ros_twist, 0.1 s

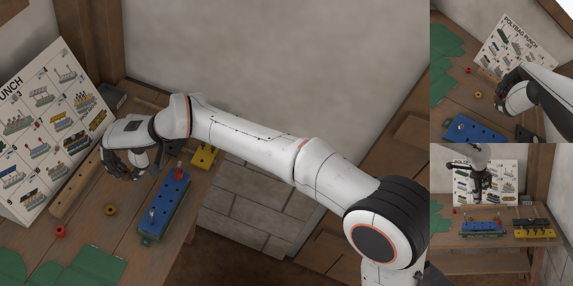R 356 -594 151, 1 0 -100, 69 -72 1, 15, tips 21 48 176, 33 85 178, 8 84 178, -15 61 80, -31 60 72. Base. Camera 487 -39 997, -35 -52 -78, -90 42 12

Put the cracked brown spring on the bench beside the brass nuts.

twist: {linear: {x: 0.016, y: -0.059, z: -0.203}, angular: {x: 0.00, y: 0.00, z: 0.00}}
gripper: {position: 0.000}
thumb: {thumb_x: 0.000, thumb_y: 0.000, thumb_z: 0.000}
index: {index_x: 0.000, index_y: 0.000, index_z: 0.000}
middle: {middle_x: 0.000, middle_y: 0.000, middle_z: 0.000}
ring: {ring_x: 0.000, ring_y: 0.000, ring_z: 0.000}
little: {little_x: 0.000, little_y: 0.000, little_z: 0.000}
cmd_vel: {linear: {x: 0.000, y: 0.000}, angular: {z: 0.00}}
